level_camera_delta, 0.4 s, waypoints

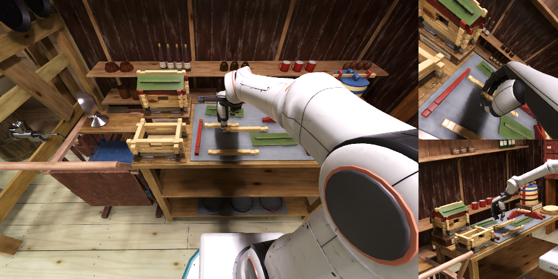R 61 515 569, -1 100 0, -3 0 100, 25, tips 21 43 177, 34 90 178, 9 90 178, -14 57 93, -30 55 85. Base. Camera 634, 0 74 67, 100 0 0

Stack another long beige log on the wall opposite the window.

R622545554500501499499t500499500i500500500m500500500r499500500l500500500 B500500500
